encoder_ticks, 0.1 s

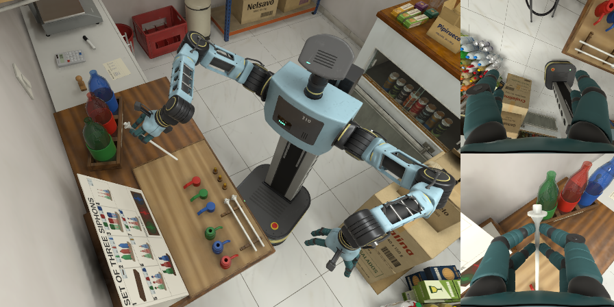R joints 133 46 -120 94 -106 99 7, 559 -368 314, 36 -61 -70, -87 -50 -1, 3, tips 19 -9 131, 19 10 131, -19 9 131, -19 -10 131. L joints 143 57 -126 89 116 -101 116, 465 347 289, 0 0 -100, 0 -100 0, 112, tips 19 66 131, 19 -66 131, -19 -66 131, -19 66 131. Torso joints 687. Base. Camera 867 230 1165, -45 -31 -84, -64 76 7
3563,2570,688,3123,839,3173,2128,3,19,-9,131,19,10,131,-19,9,131,-19,-10,131,3677,2695,612,3061,3372,897,3366,112,19,66,131,19,-66,131,-19,-66,131,-19,66,131,687,0,0,2048

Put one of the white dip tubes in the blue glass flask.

3635,2705,653,3228,705,3108,2006,0,19,0,127,19,-4,124,-19,-4,124,-19,5,124,3677,2695,612,3062,3372,898,3367,112,19,66,131,19,-66,131,-19,-66,131,-19,66,131,687,0,0,2048
